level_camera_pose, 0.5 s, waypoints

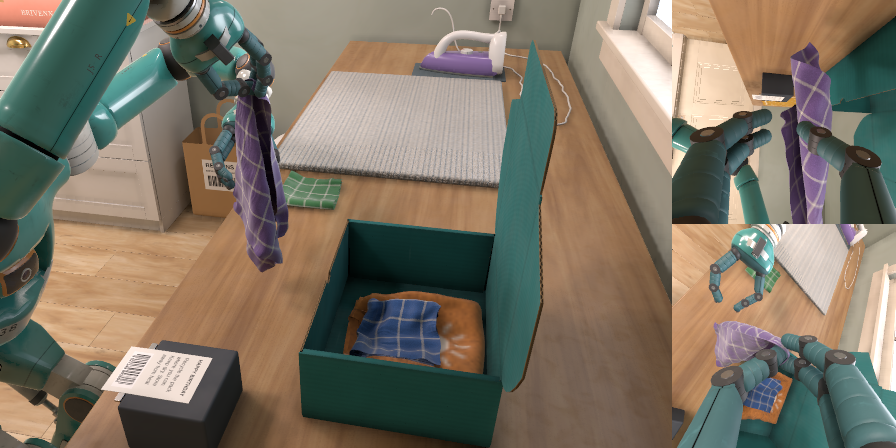R -110 251 759, 36 71 60, 73 -61 29, 0, tips 0 -4 145, 12 5 147, -12 0 146. L -156 441 862, -3 47 -88, 100 -2 -4, 25, tips 0 22 145, 12 -20 147, -12 -20 147. Base. Camera 1382, 0 53 85, 100 0 0
R472563440536571560573439529000t500500500i500500500m500500500 L461610466497547412600498496025t500500500i500500500m500500500 B500500500

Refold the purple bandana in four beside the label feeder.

R474563439546571553577439516000t500531479i500474485m500477486 L461609466511543411599499512026 B501500500
